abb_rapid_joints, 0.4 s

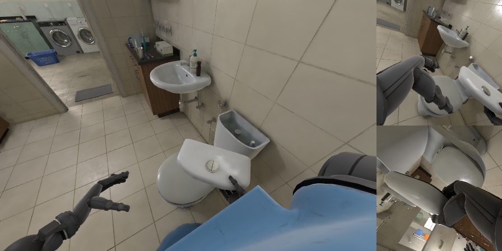R joints -31 51 -46 112 79 62 128, 262 -298 289, 90 4 44, 44 3 -90, 37, tips 17 22 123, 26 75 125, 6 76 125, -15 76 121. L joints 0 42 -22 130 56 -40 53, 382 88 384, -13 -87 -48, -99 9 10, 96, tips 17 13 122, 29 -106 123, 6 -107 125, -18 -107 121. Torso joints 291. Head -28 46. Camera 153 -39 852, 62 -33 -72, -47 -88 0
T_ROB_R: MoveAbsJ [-30.8,50.7,-45.7,112.2,79.0,61.7,128.2], vmax, fine, tool0;
T_ROB_R: g_MoveTo 37.4;
T_ROB_R: Set_thumb [16.8,22.0,122.9];
T_ROB_R: Set_index [26.1,75.4,125.4];
T_ROB_R: Set_middle [5.6,76.5,125.0];
T_ROB_R: Set_ring [-15.2,75.7,120.7];
T_ROB_L: MoveAbsJ [0.1,41.8,-22.5,130.1,56.3,-39.7,52.6], vmax, fine, tool0;
T_ROB_L: g_MoveTo 96.0;
T_ROB_L: Set_thumb [16.9,12.6,122.0];
T_ROB_L: Set_index [29.1,-105.9,123.5];
T_ROB_L: Set_middle [5.6,-106.9,124.6];
T_ROB_L: Set_ring [-18.0,-107.0,121.0];
Set_torso [291.0];
Set_head [-27.9,45.6];

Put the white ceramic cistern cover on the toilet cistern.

T_ROB_R: MoveAbsJ [-35.1,47.2,-39.1,118.7,86.0,71.4,123.2], vmax, fine, tool0;
T_ROB_R: g_MoveTo 22.2;
T_ROB_R: Set_thumb [19.2,42.9,117.7];
T_ROB_R: Set_index [23.8,51.2,120.0];
T_ROB_R: Set_middle [5.6,59.9,122.1];
T_ROB_R: Set_ring [-15.1,71.4,120.0];
T_ROB_L: MoveAbsJ [0.1,41.9,-22.5,130.1,56.3,-39.7,52.5], vmax, fine, tool0;
Set_head [-27.9,45.7];
